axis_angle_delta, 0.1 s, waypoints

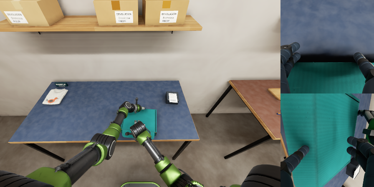R 514 22 105, 70 6 -71, 71 5 70, 77, tips 0 -46 145, 12 48 147, -12 48 147. L 738 26 75, 64 -6 -76, -15 -99 -5, 110, tips 0 64 146, 12 -63 146, -12 -63 147. Base. Head 0 48. Camera 113 0 953, 67 0 -74, 0 -100 0

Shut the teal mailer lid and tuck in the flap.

right position: 0.0 0.0 0.2; rotation: 0.16 -0.97 0.15 0.4; gripper: 7.8; thumb: 0.0 0.0 0.1; index: 0.0 0.0 0.0; middle: 0.0 0.0 0.0
left position: -0.2 -0.1 -0.1; rotation: 0.53 -0.74 0.42 0.5; gripper: 11.1; thumb: 0.0 0.2 -0.1; index: 0.0 0.0 0.1; middle: 0.0 0.0 0.1
base: 0.0 0.0 0.0
head: 0.0 0.2
